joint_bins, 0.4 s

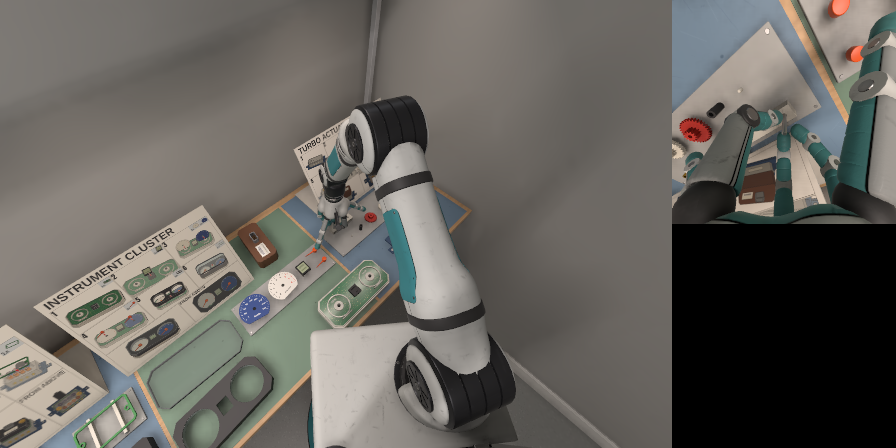R joints -14 53 95 0 32 -25, 601 133 906, 0 0 -100, 78 63 0, 17, tips 0 -16 146, 112 -37 130, 10 14 146, -10 13 147, -112 -36 130. Torso joints 829. Camera 15 181 1763, 56 -5 -83, -9 -100 0

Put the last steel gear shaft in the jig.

128 128 128 128 128 128 10 128 133 128 128 128 128 125 124 128 131 124 129 128 128 128 128
